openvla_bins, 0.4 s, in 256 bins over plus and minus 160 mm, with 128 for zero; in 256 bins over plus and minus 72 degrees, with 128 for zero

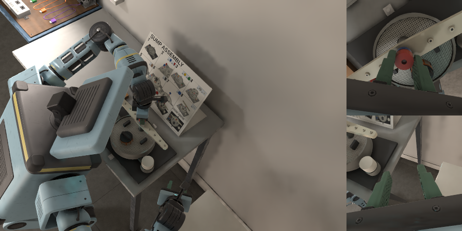R 15 266 1286, 10 -28 95, 97 25 -3, 43. L -132 13 1483, -10 52 85, -4 85 -53, 28. Base. Camera 2271, 12 -52 -84

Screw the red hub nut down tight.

128 128 128 128 128 128 101 128 128 128 119 170 197 53 128 128 128
